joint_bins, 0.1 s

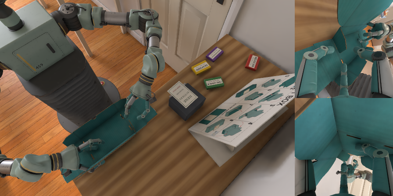R joints 67 36 -57 91 -104 71 49, 593 -57 40, 24 77 -60, -92 37 11, 71, tips 0 -45 146, 35 20 145, -39 22 147. L joints 79 52 -73 95 -81 63 -60, 565 142 67, 22 -78 -59, 12 -58 81, 57, tips 0 36 146, 32 -18 147, -31 -18 147. Torso joints 204. Base. Camera 854 57 804, -37 23 -90, 65 76 -7

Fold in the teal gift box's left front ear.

128 128 128 128 128 128 128 184 128 128 129 128 128 128 128 128 128 127 137 129 137 128 131 112 102 128 128 128 128 128 128 128 128 128 128 128 128 128
